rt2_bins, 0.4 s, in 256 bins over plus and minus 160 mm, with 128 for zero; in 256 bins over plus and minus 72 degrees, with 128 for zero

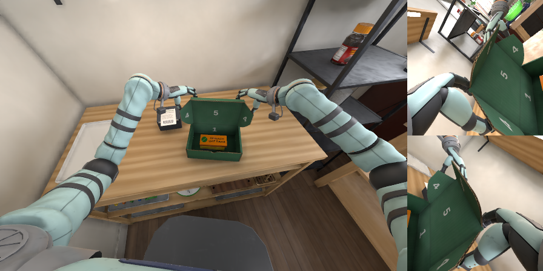R 583 -110 1001, 24 28 -93, 61 70 37, 63, tips 13 2 105, 18 77 105, 4 77 106. L 580 121 1001, 25 -28 -93, -63 68 -37, 63, tips 13 -2 104, 18 -77 106, 3 -77 105. Base. Head 6 46. Camera 133 8 1373, 60 7 -79, 10 -99 -1

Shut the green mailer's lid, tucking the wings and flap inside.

0 112 149 124 128 128 128 57 128 128 128 128 128 128 128 128 128 114 105 125 128 128 128 56 128 128 128 128 128 128 128 128 128 128 128 128 128 128
